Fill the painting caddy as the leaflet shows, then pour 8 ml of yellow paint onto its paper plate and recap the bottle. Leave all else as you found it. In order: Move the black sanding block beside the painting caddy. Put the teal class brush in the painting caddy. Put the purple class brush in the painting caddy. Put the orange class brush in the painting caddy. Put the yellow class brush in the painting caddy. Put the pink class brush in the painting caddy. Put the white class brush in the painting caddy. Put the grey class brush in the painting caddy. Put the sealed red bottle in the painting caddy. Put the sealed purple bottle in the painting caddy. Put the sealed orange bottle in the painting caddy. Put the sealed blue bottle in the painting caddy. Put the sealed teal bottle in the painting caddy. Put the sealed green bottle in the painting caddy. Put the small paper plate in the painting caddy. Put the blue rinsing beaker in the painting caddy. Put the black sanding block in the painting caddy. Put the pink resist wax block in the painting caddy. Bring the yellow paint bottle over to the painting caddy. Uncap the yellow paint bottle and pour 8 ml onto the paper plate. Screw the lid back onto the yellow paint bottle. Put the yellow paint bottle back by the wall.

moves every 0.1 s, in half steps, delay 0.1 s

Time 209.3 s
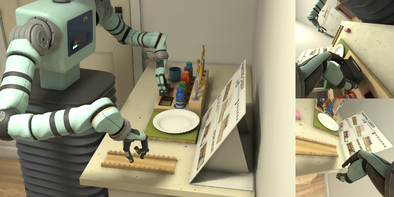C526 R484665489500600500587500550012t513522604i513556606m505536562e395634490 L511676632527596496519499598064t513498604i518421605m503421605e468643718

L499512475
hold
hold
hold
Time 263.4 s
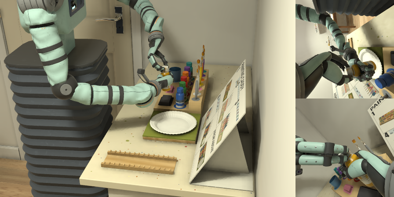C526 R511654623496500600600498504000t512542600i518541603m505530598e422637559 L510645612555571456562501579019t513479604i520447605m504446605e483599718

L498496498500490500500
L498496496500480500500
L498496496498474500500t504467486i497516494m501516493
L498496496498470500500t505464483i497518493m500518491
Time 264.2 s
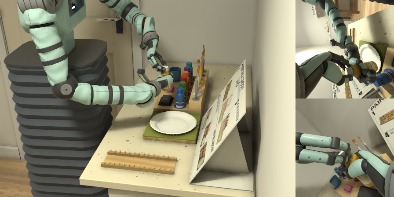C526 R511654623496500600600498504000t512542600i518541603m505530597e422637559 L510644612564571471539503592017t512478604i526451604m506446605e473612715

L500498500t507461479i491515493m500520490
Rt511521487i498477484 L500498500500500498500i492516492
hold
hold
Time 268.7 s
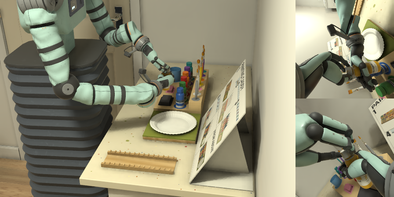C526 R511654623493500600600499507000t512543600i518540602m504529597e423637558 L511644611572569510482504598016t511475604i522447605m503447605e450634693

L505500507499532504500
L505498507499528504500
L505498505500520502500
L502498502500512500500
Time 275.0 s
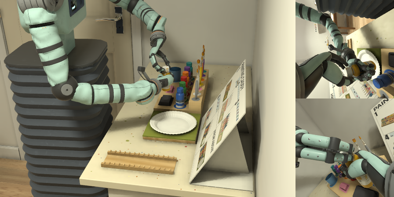C526 R511656623496511599600498504000t512542600i518540602m504529597e422637556 L511645613552575458562500579032t513483604i520439605m505439605e480604716

Lt500497500i500505500m500504500
Lt500496500i500505500m500504500
Li500505500m500504500
Lt500501500i500501500m500502500
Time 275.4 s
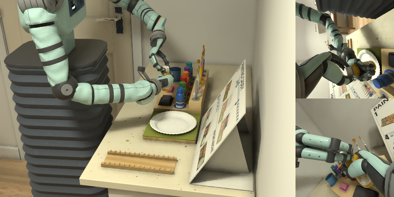C526 R511656623496511599600498504000t512542600i518540602m504529597e422637556 L511645613552575458562500579024t513480604i520444606m505443605e480604716

Lt500495499i500503499m500502499
Lt501488497i499506498m500504498
Lt501483495i499508497m500506497
hold
Lt501484496i499509498m500507498
hold
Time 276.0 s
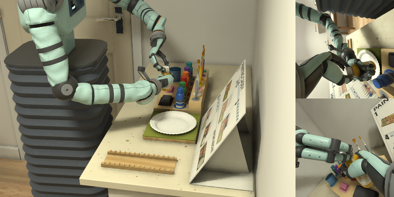C526 R511656623496511599600498504000t512542600i518540602m504529597e422637556 L511645613552575459562500579020t513478604i520446605m505445605e480604716

hold
Lt501481494i498511496m500510496
Lt503469487i497518493m499516493
Lt504462481i496521491m499519491
Lt505462480m499519490
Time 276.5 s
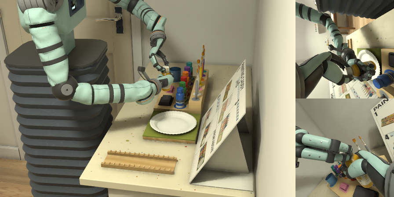C526 R511656623496510599600498504000t512542600i518540602m504529597e422637556 L511645613552575458562501579019t513478604i520447605m506445605e480604716

Lt505461479i497522490m498520490
hold
Li498522491
hold
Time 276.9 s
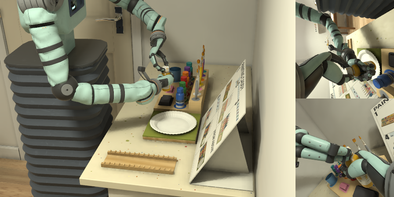C526 R511656623496511599600498504000t512542600i518540602m504529597e422637556 L511645613552575459562501579018t514477604i522448605m510446605e480604716

Lt502469487i495515495m495517492
Lt501489497i498505498m498506498
Lt500501500i500500499m501500500
Lt500501500i500499500m501499500
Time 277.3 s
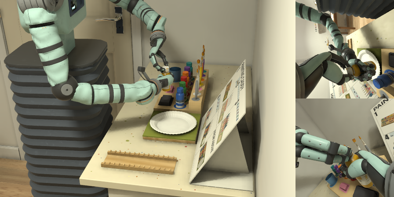C526 R511656623496510599600498504000t512542600i518540602m504529597e422637556 L511645613552575459562501579019t514478604i523448605m508445605e480604716

Lt500501500i501499500m501498500
Lt500501500i500498500m501498500
Lt500504499i500494499m500495499
Lt499507499i498489499m498491499
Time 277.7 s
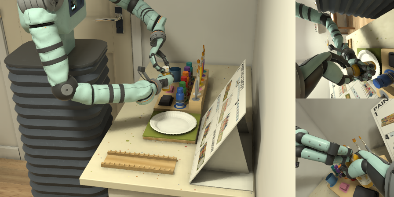C526 R511656623496510599600498504000t512542600i518540602m504529597e422637556 L511645613552575459562501579024t514481605i524445605m510443606e480604716

Lt499505500i498492500m497494500
Lt499502501i497496501
Lm498500501
L500496498t499499500m498500500
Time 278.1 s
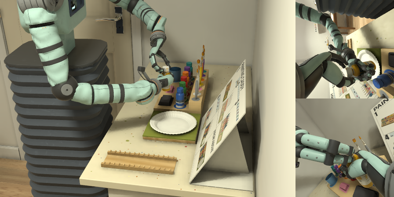C526 R511656623496511599600498504000t512542600i518540602m504529597e422637556 L511645613552575459562500579038t513486604i522436605m507436605e480604716

L501496496t499496500i499503500m498503500
Lt500494500i500506500m499506500
Lt500495500i500506500
Lt500495500i500506500m500505500
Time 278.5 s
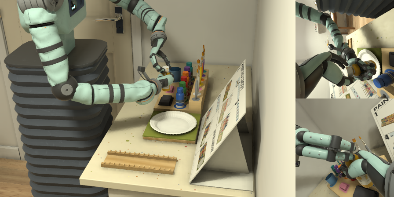C526 R511656623496511599600498504000t512542600i518540602m504529597e422637556 L511645612552575458562501579032t513483605i520439606m505439605e481604715

Lt500495500i500506500m500506500
Lt500501500i500506500m500506500
Lt500501500i500501500m500506500
Lt500495499i499503499m500501499
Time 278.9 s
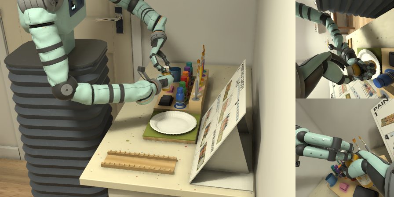C526 R511656623496511599600498504000t512542600i518540602m504529597e422637556 L511645612552575458562501579023t513480605i520445606m505445606e481604715

Lt501486497i499505498m500502498
Lt501481495i499508497m500505497
Lt502481495i499509497m500507497
Lt502483495
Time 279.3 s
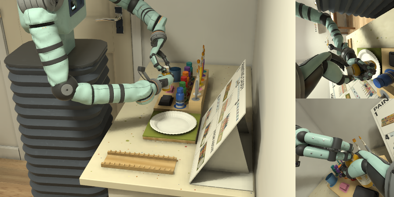C526 R511656623496511599600498504000t512542600i518540602m504529597e422637556 L511645612552575458562500579021t512479604i520445605m505446605e481604715

hold
hold
Lt503473490i497515495m499512495
Lt505462481i496521492m499518491
Lt506461479i496522491
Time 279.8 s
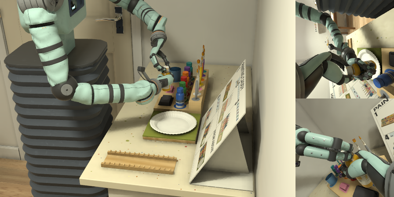C526 R511656623497511599600498504000t512542600i518540602m504529597e422637556 L511645612552575458562501579019t513478604i520445605m506447605e481604715

Lt506460479i497522491m498518491
Lt506459478
Rt512523486m501494495
Lt505462481i502520492m498515492
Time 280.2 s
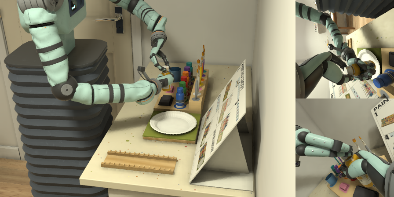C526 R511656623496511599600498504000t512542600i518540602m504529597e422637556 L511645612552575459562500579018t512478605i515447605m507448604e481604715

Lt505463482i502519493m498515493
Lt504469487i502516494m498512494
hold
Lt502484495i499509497m499506497
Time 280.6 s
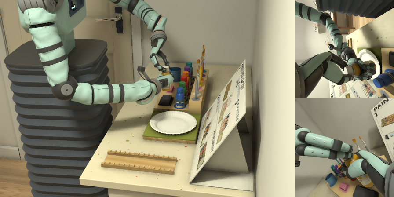C526 R511656623497511599600498504000t512542600i518540602m505529597e422637556 L511645612552575458562500579018t512478605i519446606m507448605e481604715

Lt500499500i498501500m501500500
Lt500501500i498499500m501500500
Lt500501500i498499500m501499500
Rm500495496 Lt500501499i499498499m500499499
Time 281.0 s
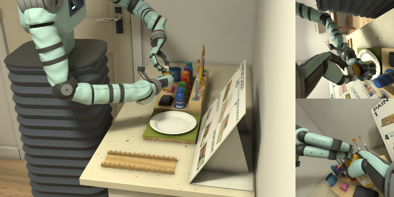C526 R511656623496511599600498504000t512542600i518540602m505529597e422637556 L511645612552575458562501579022t512480605i518445606m507446605e481604715

Lt500501499i499497499m500498499
Lt500507500i500492500m500492500
Rm501494495 Li501493500m500492500
Lt500503500m499494500
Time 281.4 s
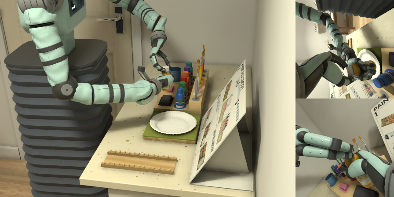C526 R511656623496511599600498504000t512542600i518540602m504530598e422637556 L511645612552575458562500579032t512484604i518439605m507441605e481604715

Li501499500m499497500
Li502500500
L494498503
Lt500494500i501504500m500504500
Lt500495500
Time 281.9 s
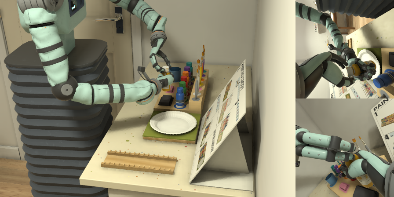C526 R511656623496511599600498504000t512543600i518540602m505529598e422637556 L511645612552575459562500579037t512486604i520437605m506436605e480604716

Lt500495500i500504500m500505500
Lt500496500i500504500m500504500
Li500504500m500504500
Lt500501500i500504500m500504500
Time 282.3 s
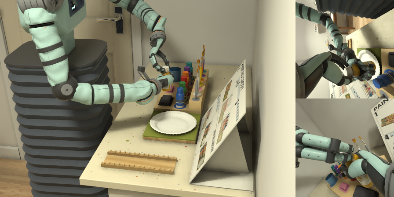C526 R511656623496511599600498504000t512543600i518540602m505529598e422637556 L511645613552575459562500579026t512480604i520441605m506442605e480604716

Li500504500m500505500
Li500504500m500499500
Lt500499500i500501500m499500500
Lt501492499i500502499m499503499
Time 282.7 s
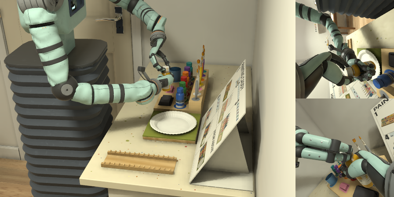C526 R511656623496510599600498504000t512543600i518540602m505529598e422637556 L511645612552575458562501579024t512482604i520445605m506445605e480604716

Lt501486497i499505498m500507498
Lt501486497i499506498
Lt501486496i499507498m500507497
Rm500495496
Lm499508497
Li499508498
Rm501494495 Lt501486496
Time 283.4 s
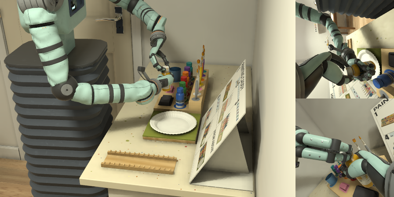C526 R511656623496511599600498504000t512543600i518540602m504530598e422637556 L511645612552575459562500579021t513479604i520446605m505446605e480604716

Lt502476492i498513496m500512495
Lt504464483i497519492m499518491
Lt504462481i497520492m499519490
Lt504461480i496520491m500520490
hold
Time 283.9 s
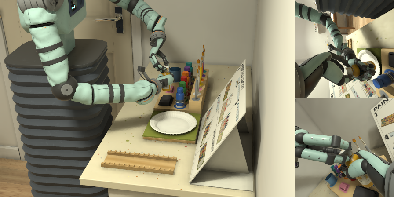C526 R511656623496511599600498504000t512543600i518540602m505529598e422637556 L511645613552575459562501579018t513478604i523448605m502447605e480604716

Li494519492
Rm500495496
hold
hold
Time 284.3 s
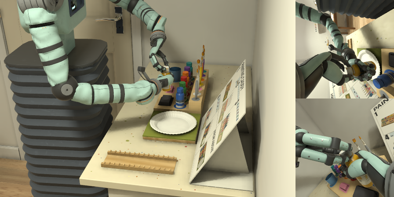C526 R511656623496510599600498504000t512543600i518540602m505530598e422637556 L511645612552575458562501579017t513478604i525449604m504447605e480604716

Rm501494495 L498498498500492500500
L498498498500482500500
L498498496500474498500
L498498496500470498500
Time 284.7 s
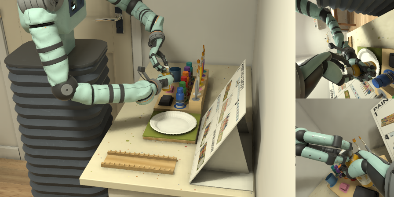C526 R511656623497510599600498504000t512543600i518540602m505529598e422637556 L511645612555575463554501584017t513478604i525449604m504447605e479606716

L498498496500474500500
L499498496500480498500
Rm500495496 L502496498500488498500t508461480i492518492m499521489
hold
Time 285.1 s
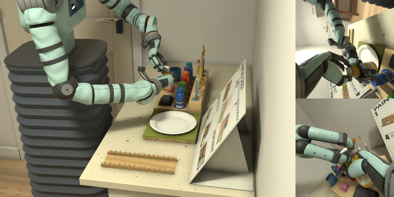C526 R511656623496510599600498504000t512543600i518540602m505530598e423637556 L511645612561575473539501592017t510478604i525451604m505446605e473614713

L500498500
Rm501494495 Lt509460479i490518491m496520489
hold
L500498500502494498500
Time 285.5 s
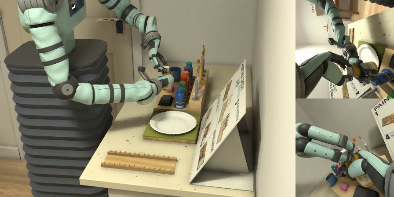C526 R511656624496510599600498505000t512543600i518540602m505529598e423637556 L511645612561575474538502593018t511478604i523449604m509447605e473614713

L500498498500486498500t510460479i495519492m495519490
L502498498500480498500
Rm500495496 L502496498500476498500
L504496498500478498500i497519492m501520489
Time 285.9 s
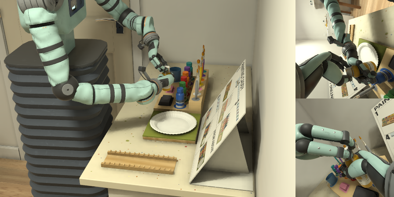C526 R511656623495510599600498505000t512543600i518540602m505529598e423637555 L511645612564575480528502596018t510478604i520448605m502447605e470618711

L504496498500484498500
L502496498500490498500
Rt512522486m501494495
hold
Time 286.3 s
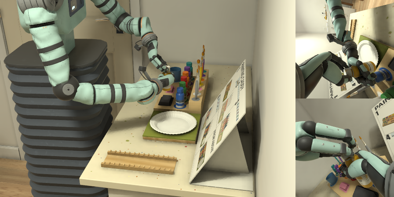C526 R512656623494511599600498506000t512543600i518540602m504530598e424636555 L511645612565575486519502598018t509479604i517448605m502447605e466622708

Lt512459478i500518492
L502496500500496498500
Rm500495496 L504496498500488498500
L503496496500482498500t505460479
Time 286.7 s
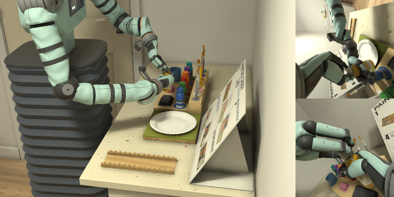C526 R512656623495511599600498505000t512543600i518540602m505529597e423637555 L511645612566574488516501599018t517478604i515447605m502449604e465623708

L501496494500480498500
L501496494498482498500t499461480i502521492
L501498496498488500500
hold
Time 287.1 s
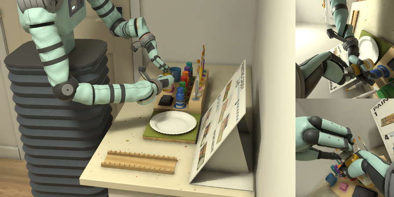C526 R512656623495511599600498505000t512543600i518540602m504529597e423637555 L512645612567574498503501600017t518478604i518446605m502450604e461627703

L502498498498500498500t498461480i497522490
hold
hold
Lt500469488i492517493m502516492
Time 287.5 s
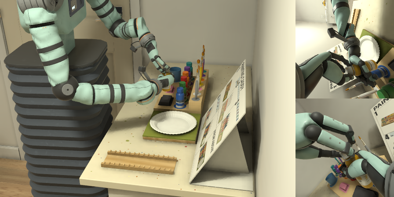C526 R512656623496510599600498505000t512543600i518540602m504529597e423637555 L512645611567574498502502600015t514476604i527448605m502451604e460628702

Lt502491498i494507498m501503499
Lt503503500i498500500m500498501
Lt502503500i500499500m500496501
Lt501503500i500499500m499495501
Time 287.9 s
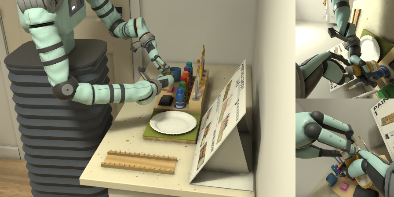C526 R511656623496510599600499505000t512543600i518540602m504529597e423637556 L512644611567574498502502600018t515479604i525445605m502451604e460628702

Lt500502500i499499500m499494501
Lt500505500i499495500m500491502
Lt498509500i498489499m501486501
Lt498512500i498485500m502485501
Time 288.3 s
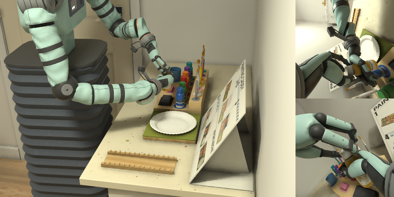C526 R511656623496510599600498504000t512543600i518540602m504529597e423637556 L512645611567574498502502600028t515483604i524442605m502443605e460628702

Lt498508500i497490500m503489500
Li497495500
hold
Lt499500500
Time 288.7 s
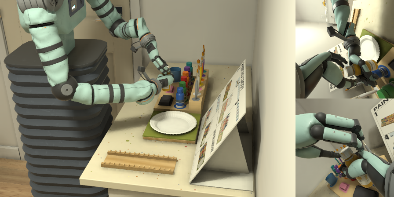C526 R511656623496511599600498504000t512543600i518540602m504529597e422637556 L512645611567574498502502600050t513493604i521430605m505430605e460628702

hold
L498496500
L498482500
L498470500
L498466500
L498470500
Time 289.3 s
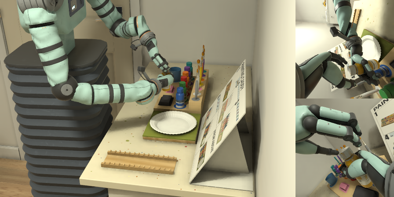C526 R511656623496511599600498504000t512543600i518540602m504529597e422637556 L512642611567574497502502600050t513492604i520430605m505430605e461627701

L500482500
hold
L498496500
hold
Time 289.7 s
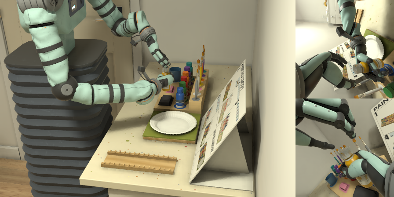C526 R511656623496511599600498504000t512543600i518540602m504529597e422637556 L512638611567574497502502600050t513492604i520430605m505430605e463626701

L498496500500502500500t500496500i500503500m500503500
L498496500502506502500t500494500i499503500
L498498500503510506500t501481497i499509499m500509498
L498498502503516508500t500497500i500502500m500502500
L500496502503520510500t500503500e528476517
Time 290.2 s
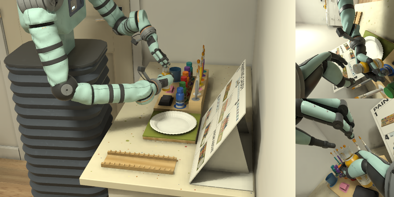C526 R511656623496511599600498504000t512543600i518540602m504529597e422637556 L512638611566575496506500600039t513485604i520434605m505434605e465625702

L500496502504530518500
L501496504509542523500
L501496504512556529500e572428513
L504496503516564532500
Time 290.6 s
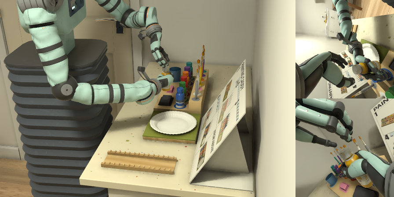C526 R511656623496511599600498504000t512543600i518540602m504529597e422637556 L512638611554583485529498596041t513487604i520434605m505434605e475616706

L504494501520570534500e574426462
L504492499526574533500
L501492496530576530500
L499492496534576526500
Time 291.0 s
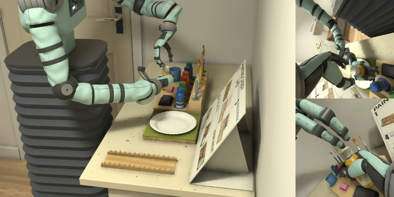C526 R511656624496511599600498504000t512543600i518540602m504529597e422637556 L512638612523595480573497568042t513488604i520434605m505434605e490600699

L499492496532578516500
L498494496527580509500
L496496499521582505500
L496496501514584500500
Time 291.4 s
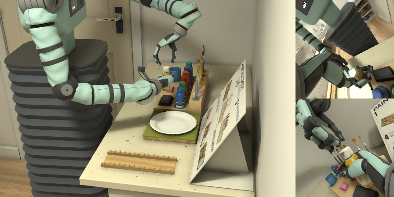C526 R511656623496510599600498504000t512543600i518540602m504529597e422637556 L512638612502600495599499515042t513488604i520434605m505434605e498587676

L496496502508586499500
L496498502504586499500
L496498502502576500500e492474457
L496498502502566498500e498468470
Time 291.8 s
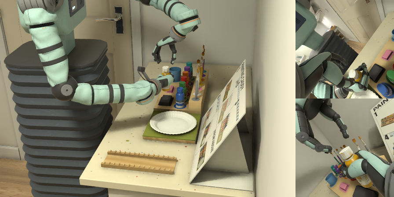C526 R511656623496510599600498504000t512543600i518540602m504529597e422637556 L512638612500600501588501452042t513488604i520434605m505434605e497581659

L498498502502552500500e497472478
L498498502500538500500
L496496502500524500500e501486492
L496496502500516500500
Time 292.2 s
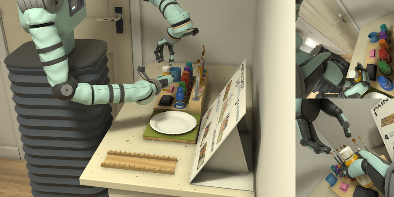C526 R511656623496510599600498504000t512543600i518540602m504529597e422637556 L511638612500600501562501421042t513488604i520434605m505434605e496576655

L498496502500512500500
L498498502500510500500
hold
hold
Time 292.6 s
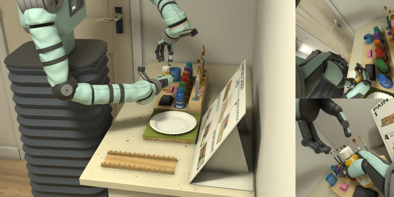C526 R511656623496510599600498504000t512543600i518540602m504529597e422637556 L511638612500600501553501415042t513488604i520434605m505434605e496574654

hold
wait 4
L496510502
L496524502502500498500
L498530502
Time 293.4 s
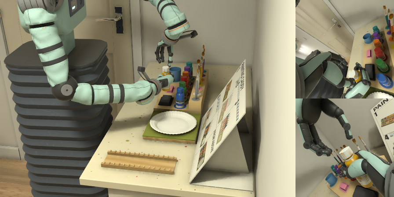C526 R511656623496510599600498504000t512543600i518540602m504529597e422637556 L511640612500600502553501415042t513488604i520434605m505434605e496575654

L498528502
L496516502
hold
hold
